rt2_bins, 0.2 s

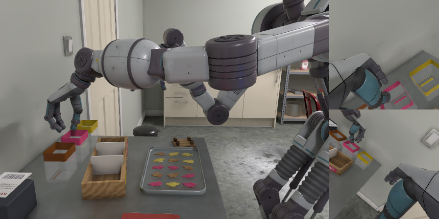R 667 -189 209, 0 0 -100, 100 0 0, 119, tips 21 -14 152, 30 130 154, 6 130 155. L 965 101 127, 0 -1 -100, -98 20 0, 22, tips 21 -37 153, 30 -79 154, 5 -80 154. Base. Camera 713 1006 418, -10 -96 -26, -99 10 0

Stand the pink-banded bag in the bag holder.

0 128 128 128 128 128 128 0 128 128 128 128 128 128 128 128 128 133 127 124 129 130 137 207 128 128 128 128 128 128 128 128 128 128 128 128
